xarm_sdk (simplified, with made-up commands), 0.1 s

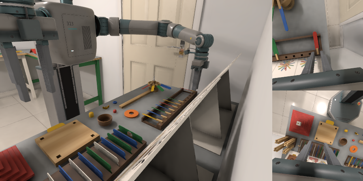R 443 -420 213, 0 0 -100, 0 100 0, 50. L 727 269 50, 0 0 -100, 16 99 0, 23. Base. Camera 809 -586 356, -45 81 -39, 87 49 2
right.set_servo_cartesian([443.1, -420.4, 213.1, 180.0, 0.2, 179.9])
right.set_gripper_position(330)
left.set_servo_cartesian([727.4, 269.3, 50.1, -179.8, -0.1, 171.0])
left.set_gripper_position(151)
base.move(0.0, 0.0, 0.0)

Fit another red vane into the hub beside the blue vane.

right.set_servo_cartesian([443.2, -420.3, 213.1, 180.0, 0.2, 179.9])
left.set_servo_cartesian([727.8, 269.9, 36.6, -179.8, -0.1, 171.0])
base.move(0.0, -0.1, 0.0)
